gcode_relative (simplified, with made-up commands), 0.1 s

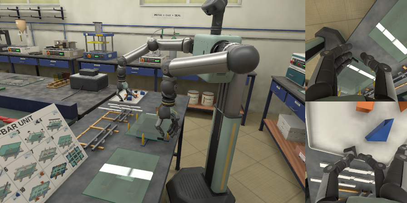R 622 -368 900, -4 1 -100, -100 -1 4, 10, tips 0 -15 145, 23 101 131, 0 13 146, -23 103 129. L 409 376 990, -1 1 -100, 98 18 -1, 20, tips 0 20 144, 23 -18 146, 0 -18 146, -23 -19 146. Base. Camera 601 1156 1456, -14 -92 -36, -99 14 3

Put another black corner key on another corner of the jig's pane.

T1 G91 G1 X0.1 Y-0.5 Z-3.9 A-0.2 B0.5 C0.0 S9.6
T2 G91 G1 X0.0 Y0.0 Z0.0 A0.0 B0.0 C0.0 S20.0
